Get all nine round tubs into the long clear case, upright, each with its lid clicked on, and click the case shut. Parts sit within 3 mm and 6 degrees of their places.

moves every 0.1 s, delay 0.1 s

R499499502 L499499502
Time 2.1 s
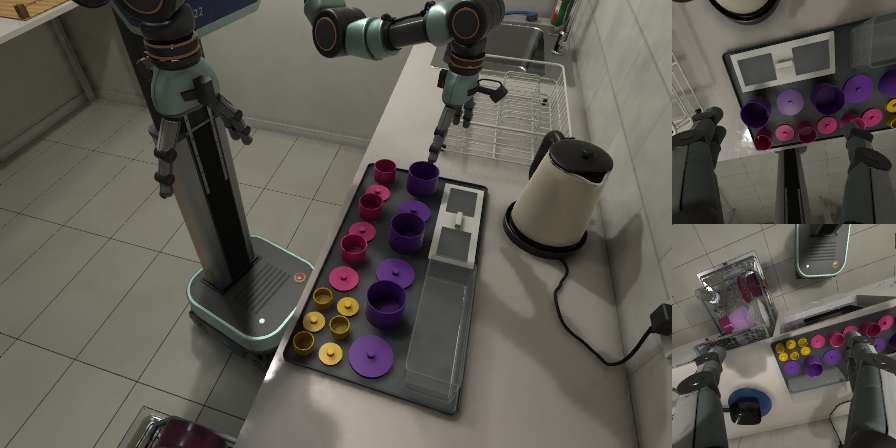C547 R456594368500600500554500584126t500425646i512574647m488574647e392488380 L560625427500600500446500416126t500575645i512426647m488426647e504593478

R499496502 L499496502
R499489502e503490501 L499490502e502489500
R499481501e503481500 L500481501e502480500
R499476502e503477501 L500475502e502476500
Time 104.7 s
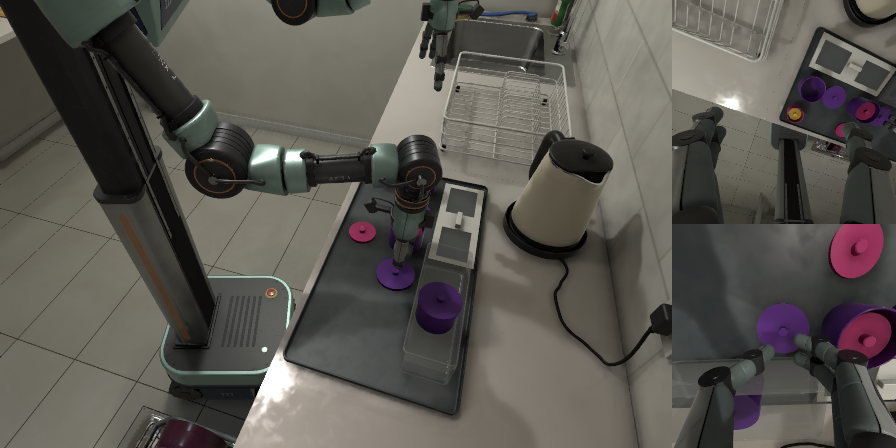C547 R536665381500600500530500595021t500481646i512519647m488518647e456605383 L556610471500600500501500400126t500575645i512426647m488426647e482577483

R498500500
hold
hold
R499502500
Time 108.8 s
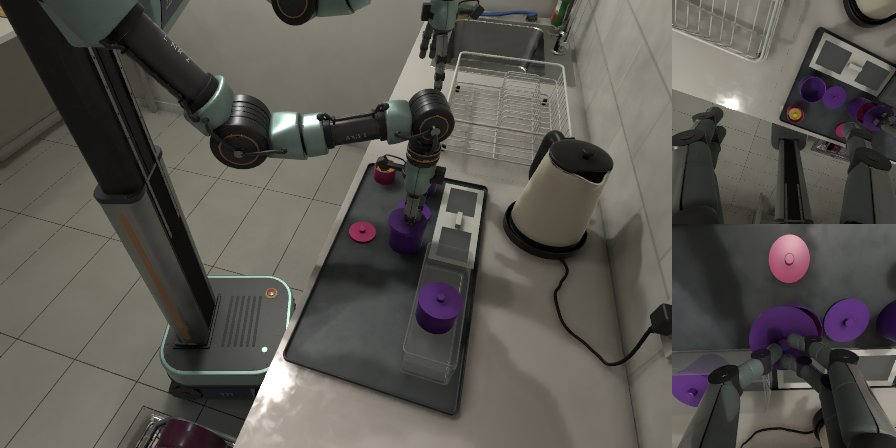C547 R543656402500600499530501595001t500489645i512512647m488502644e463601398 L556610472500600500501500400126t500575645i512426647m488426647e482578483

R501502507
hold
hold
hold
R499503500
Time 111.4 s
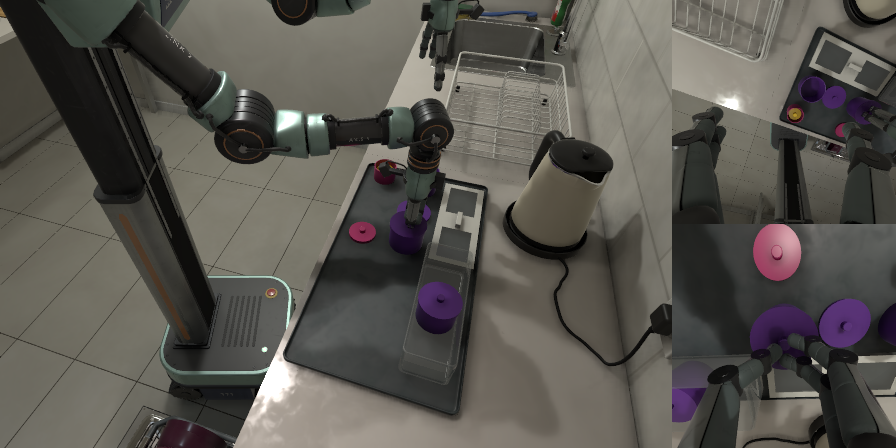C547 R544661403500600500530500595000t500490645i512512648m488502644e464600398 L556610472500600500501500400126t500575645i512426647m488426647e482578483

R498491501
R498487500
R499478499
R499470497
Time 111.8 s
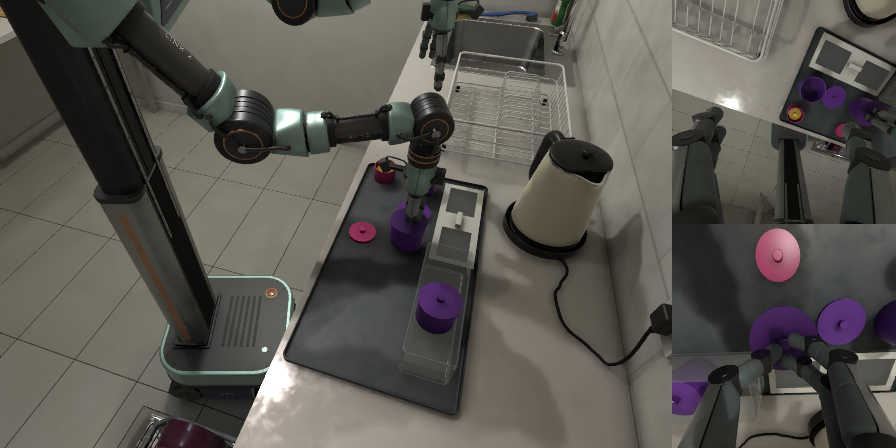C547 R543657403500600500530500595000t500490645i512512648m488502644e463601399 L556610472500600500501500400126t500575645i512426647m488426647e482578483

R500467493
R499469488i500488495
R499473483
R500478479
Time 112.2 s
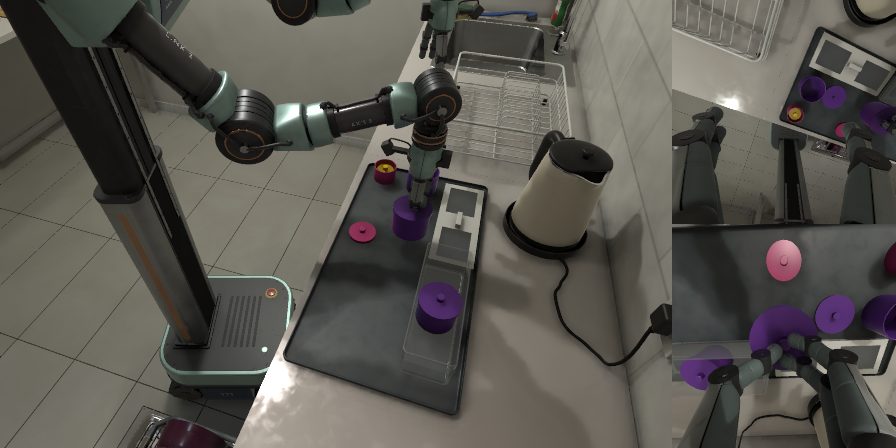C547 R544645400500600500530500595000t500490645i512512648m488502644e464600397 L556610472500600500501500400126t500575645i512426647m488426647e482578483

R500485473
R500490466
R500494458
R500497452
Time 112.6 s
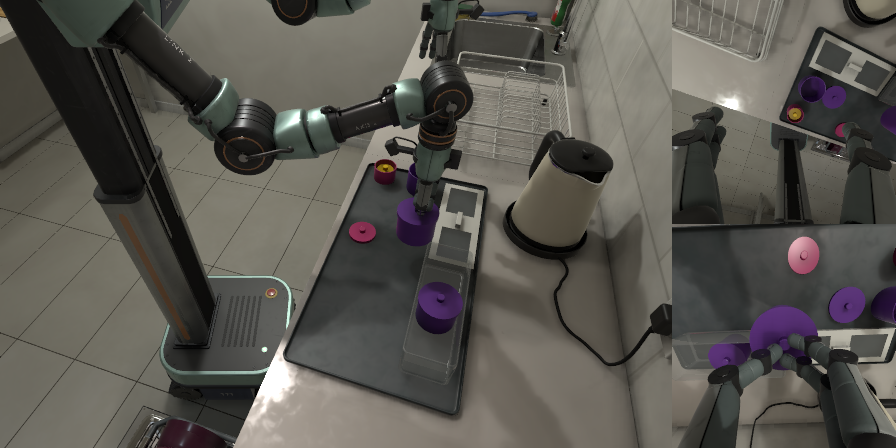C547 R544638386500600500530500595000t500490645i512512648m488502644e466599384 L556610472500600500501500400126t500575645i512426647m488426647e482578483

R500500448
R501502446
R501502447
R500502447
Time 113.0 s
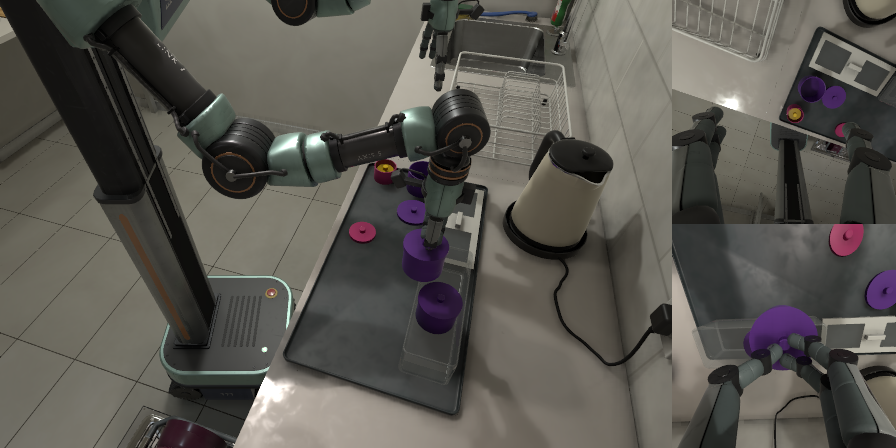C547 R545639363500600500530500595000t500490645i512512648m488502644e467595367 L556610471500600500501500400126t500575645i512426647m488426647e482578483

R500501451
R500500456
R500500464
R500499473
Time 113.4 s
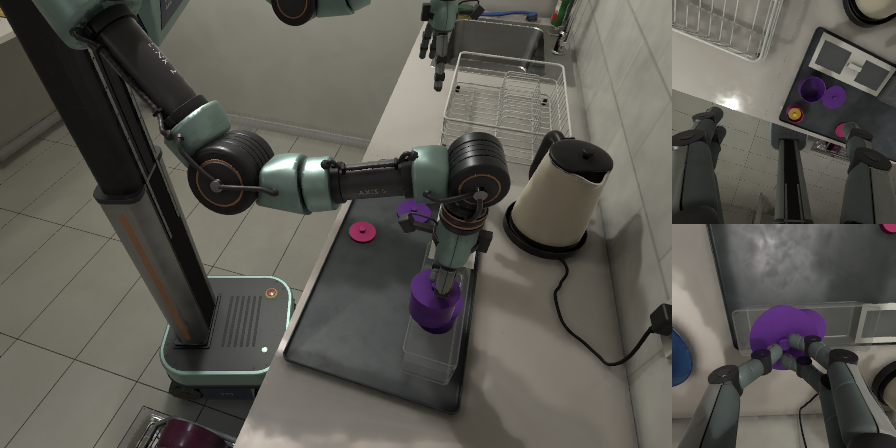C547 R546640342500600500530500595000t500490645i512512648m488502644e468590356 L556610471500600500501500400126t500575645i512426647m488426647e482578483

R499498483
R498498490t500506498
R498498496
hold
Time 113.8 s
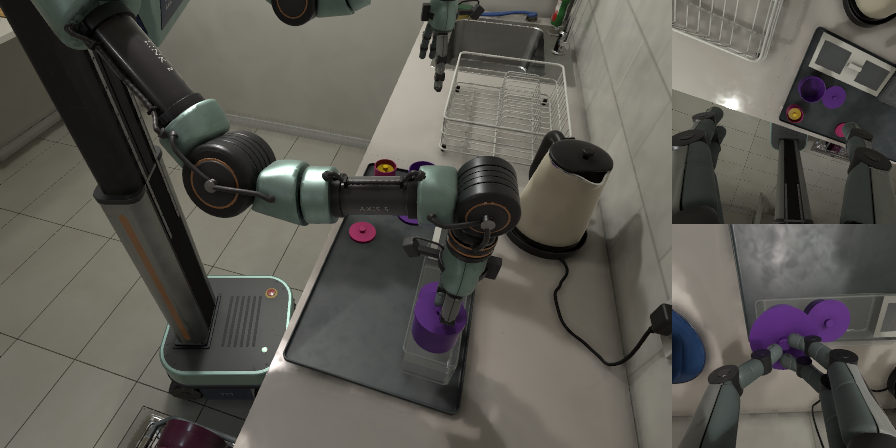C547 R546640334500600500530500595001t500489645i512512648m488502644e468588353 L556610471500600500501500400126t500575645i512426647m488426647e482578483

hold
R499498502
hold
R499498502
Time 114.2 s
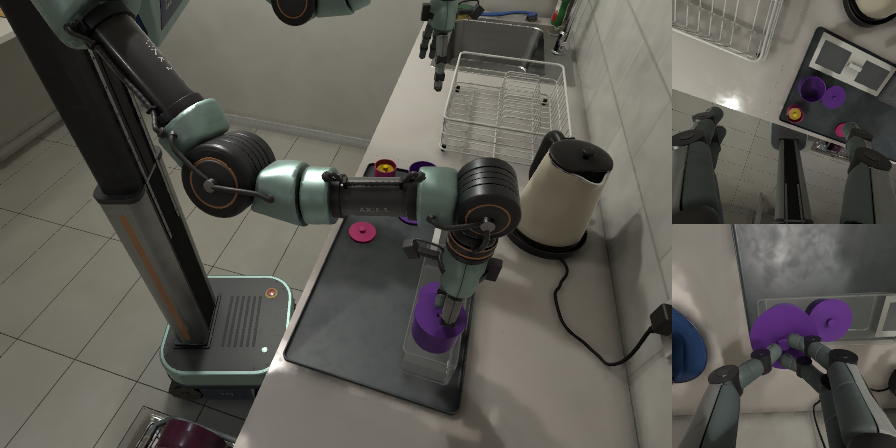C547 R546640334500600500530500595001t500489646i512511647m488502644e468588354 L556610471500600500501500400126t500575645i512426647m488426647e482578483

R499498502
hold
R498498502
hold
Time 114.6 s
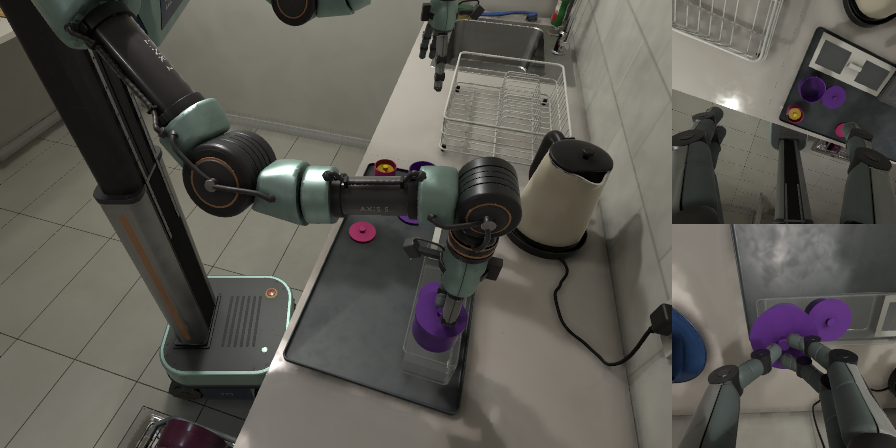C547 R546640335500600500530500595001t500489646i512511647m488502644e468588354 L556610471500600500501500400126t500575645i512426647m488426647e482578483

hold
hold
R499501501
R499505501
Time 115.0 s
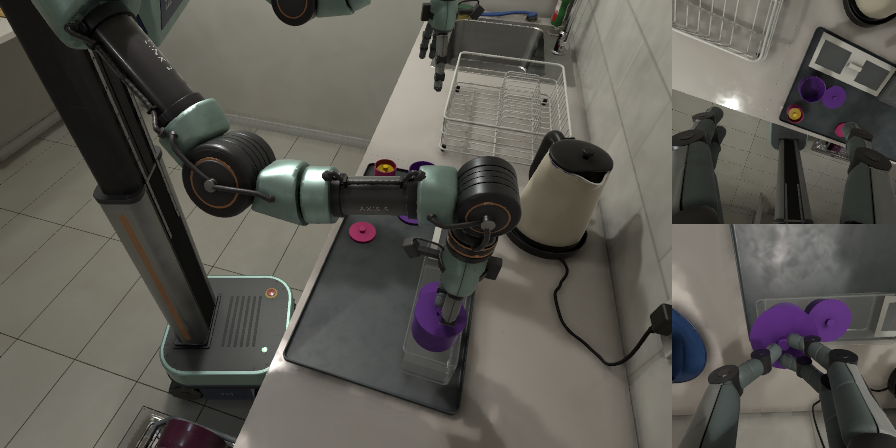C547 R546640335500600500530500595001t500489646i512511647m488502644e468588354 L556610471500600500501500400126t500575645i512426647m488426647e482578483

R499511501
R500516500500500501500
R499521500
R499523501
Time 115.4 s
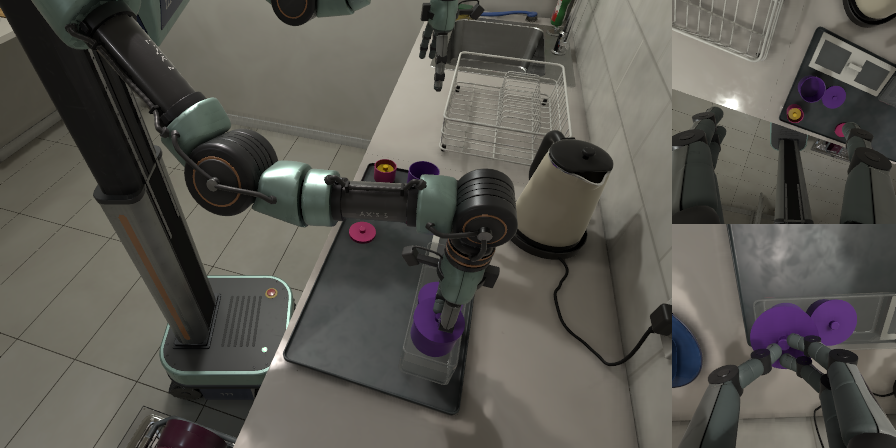C547 R546645334499600500530500595001t500489646i512511647m488502644e469588355 L556610471500600500501500400126t500575645i512426647m488426647e482578483

R499523501
R499520501
R498517501
R498512502
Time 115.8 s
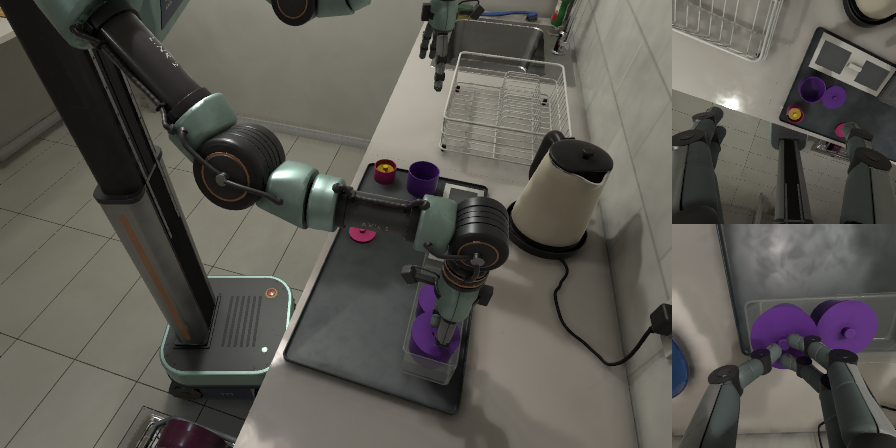C547 R546657334499600500530500595001t500489646i512511647m488502644e471587358 L556610471500600500501500400126t500575645i512426647m488426647e482578483

R498507502
R498504501
hold
hold
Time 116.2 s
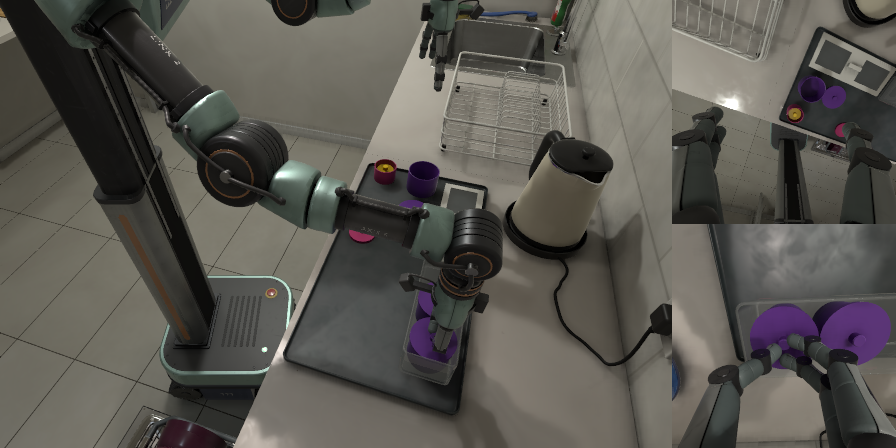C547 R546660335499600500530500595001t500489646i512511647m488502644e472587358 L556610472500600500501500400126t500575645i512426647m488426647e482578483

R499500500
hold
hold
Rt500506498i500491497
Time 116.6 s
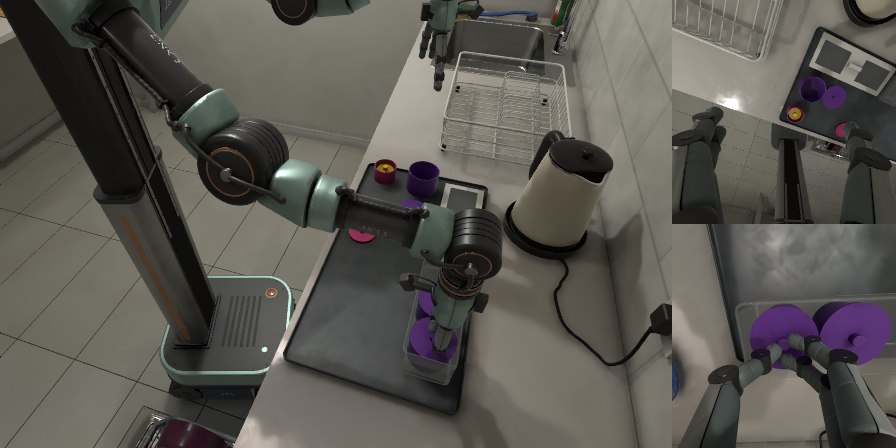C547 R546661335499600500530500595001t500489646i512511647m488502644e472587358 L556610472500600500501500400126t500575645i512426647m488426647e482577483

R498499500t500502499i500497499
Rt500499500i500501500m500501500
R499498500t500498500i500502500m500503500
R498496500t500496500i500503500m500504500
R498493500t500495500i500504499m500505500
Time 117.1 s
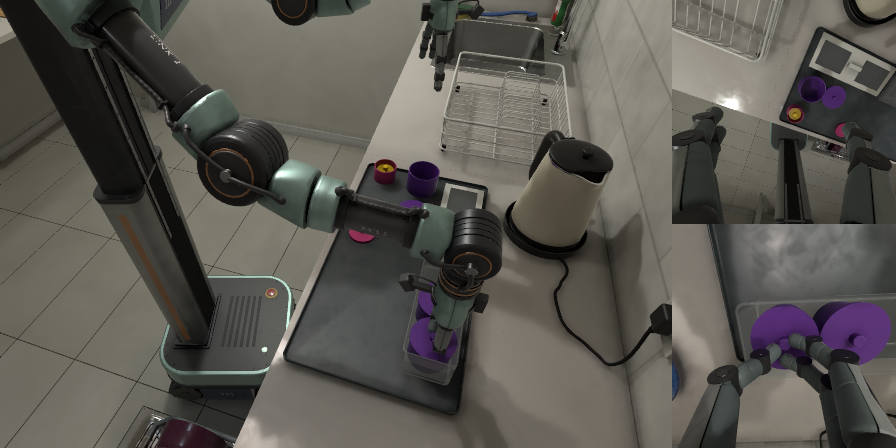C547 R547660334499600500530500595004t500487646i512514648m488503644e472587358 L556610471500600500501500400126t500575645i512426647m488426647e482578483

R498488501t500494500i500506499m500512501
R498483502m500511502
R498485502i500502500m500510502
R499491501
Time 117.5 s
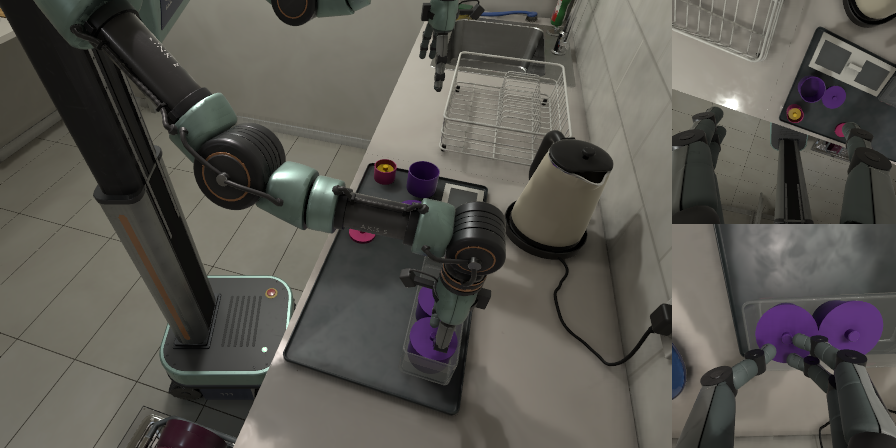C547 R546655334499600500530500595018t500481646i512519647m488514645e470588357 L556610471500600500501500400126t500575645i512426647m488426647e482578483

R499495501i500499500
hold
hold
hold
